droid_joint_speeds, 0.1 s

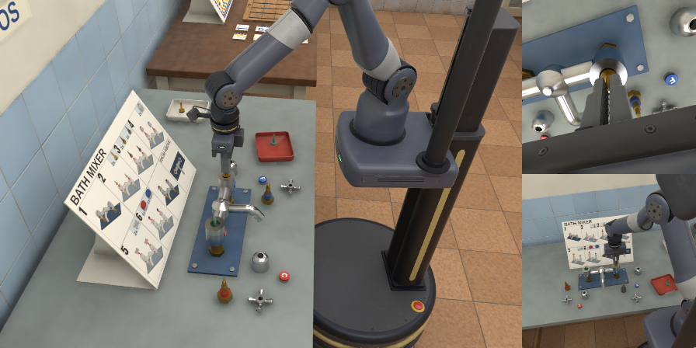R joints -26 41 83 0 56 32, 494 208 959, 0 0 -100, -11 -99 0, 5. Torso joints 549. Base. Camera 430 1111 1732, -2 -75 -66, -100 1 2

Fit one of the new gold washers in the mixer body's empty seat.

[-0.02, 0.07, 0.01, 0.00, -0.08, 0.02, 1.00, 0.000, 0.000, 0.000, 0.00]
